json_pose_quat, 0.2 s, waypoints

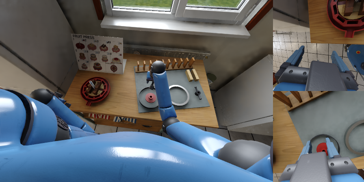R 541 -51 125, 23 5 -97, 4 -100 -4, 50. L 287 512 168, 23 33 -92, -21 -90 -38, 94. Base. Camera 95 8 785, 47 6 -88, 12 -99 0
{"right": {"position": [0.541, -0.051, 0.125], "rotation": [0.022, -0.993, -0.016, -0.118], "gripper": 0.050}, "left": {"position": [0.287, 0.512, 0.168], "rotation": [0.183, -0.970, 0.128, -0.095], "gripper": 0.094}, "base": [0.000, 0.000, 0.000]}

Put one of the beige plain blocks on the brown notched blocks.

{"right": {"position": [0.561, -0.098, 0.117], "rotation": [0.019, -0.992, -0.032, -0.116]}}
